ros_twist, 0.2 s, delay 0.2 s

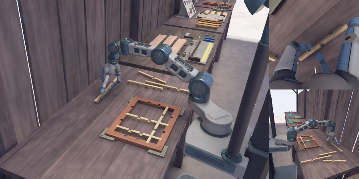R 762 -31 71, 15 4 -99, 94 29 16, 31, tips 0 -25 157, 124 0 138, 0 25 157, -124 0 138. Base. Camera -117 1122 876, 44 -74 -50, -85 -53 4

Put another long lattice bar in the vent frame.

twist: {linear: {x: 0.012, y: -0.006, z: -0.023}, angular: {x: 0.00, y: 0.00, z: 0.00}}
gripper: {position: 0.031}
thumb: {thumb_x: 0.000, thumb_y: 0.000, thumb_z: 0.000}
index: {index_x: 0.000, index_y: 0.000, index_z: 0.000}
middle: {middle_x: 0.000, middle_y: 0.000, middle_z: 0.000}
ring: {ring_x: 0.000, ring_y: 0.000, ring_z: 0.000}
cmd_vel: {linear: {x: 0.000, y: 0.000}, angular: {z: 0.00}}
